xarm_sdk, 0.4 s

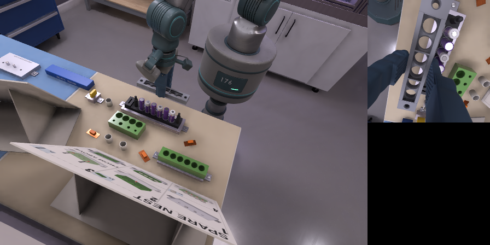R 473 -248 117, 0 0 -100, 100 -10 0, 33. Base. Camera 950 -111 605, -61 -5 -79, -26 95 14
arm.set_servo_cartesian([472.8, -248.3, 117.4, -179.8, 0.0, 84.4])
arm.set_gripper_position(310)
base.move(0.0, 0.0, 0.0)

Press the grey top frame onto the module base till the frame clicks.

arm.set_servo_cartesian([491.2, -250.1, 113.1, -179.9, -0.1, 84.4])
arm.set_gripper_position(226)
base.move(0.2, 0.0, 0.0)
